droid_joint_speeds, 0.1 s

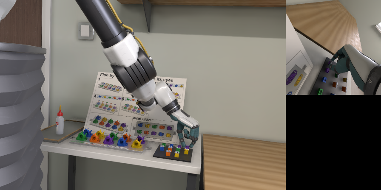R joints 4 37 60 -1 -79 108, 277 -647 30, -2 -4 -100, -43 -90 5, 5, tips 15 33 125, 15 61 125, 7 44 71, -10 40 63, -22 40 57. Torso joints 461. Base. Camera -623 -263 336, 97 -21 -13, -21 -98 6

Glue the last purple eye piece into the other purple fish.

[-0.07, 0.06, 0.18, 0.07, -0.12, 0.01, 1.00, 0.000, 0.000, 0.000, 0.000, 0.000, 0.000, 0.000, 0.000, 0.000, 0.000, 0.000, 0.000, 0.000, 0.000, 0.000, 0.000, 0.000, 0.000, 0.00]
